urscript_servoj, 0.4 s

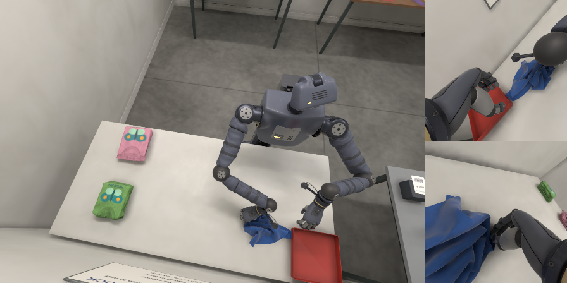R joints 64 17 -93 85 38 -103 130, 537 -101 24, -1 1 -100, 52 -86 -1, 0, tips 16 44 122, 21 57 125, 4 55 124, -12 52 122, -28 54 109. L joints 50 45 -47 126 44 -84 42, 504 140 222, 8 -3 -100, -94 33 -9, 41, tips 14 -19 124, 21 -75 125, 4 -75 125, -13 -75 121, -27 -78 110. Torso joints 711. Base. Camera 645 -305 1298, -41 -6 -91, -16 99 1
servoj([1.1233, 0.2935, -1.6209, 1.4907, 0.6703, -1.7899, 2.2734]) # right
rq_move(255) # right
set_thumb([0.016, 0.044, 0.122]) # right
set_index([0.021, 0.057, 0.125]) # right
set_middle([0.004, 0.055, 0.124]) # right
set_ring([-0.012, 0.052, 0.122]) # right
set_little([-0.028, 0.054, 0.109]) # right
servoj([0.8679, 0.7850, -0.8238, 2.1978, 0.7611, -1.4688, 0.7383]) # left
rq_move(146) # left
set_thumb([0.014, -0.019, 0.124]) # left
set_index([0.021, -0.075, 0.125]) # left
set_middle([0.004, -0.075, 0.125]) # left
set_ring([-0.013, -0.075, 0.121]) # left
set_little([-0.027, -0.078, 0.110]) # left
set_torso([0.711])
set_base([0.000, 0.000, 0.0000])

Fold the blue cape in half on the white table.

servoj([1.1601, 0.3582, -1.6250, 1.6037, 0.6609, -1.8053, 2.2199]) # right
set_thumb([0.017, 0.052, 0.119]) # right
set_index([0.020, 0.049, 0.122]) # right
set_middle([0.004, 0.053, 0.123]) # right
set_ring([-0.012, 0.051, 0.122]) # right
set_little([-0.028, 0.053, 0.109]) # right
rq_move(147) # left
set_thumb([0.015, -0.019, 0.124]) # left
set_index([0.021, -0.076, 0.125]) # left
set_ring([-0.013, -0.076, 0.121]) # left
set_base([0.000, 0.000, 0.0001])
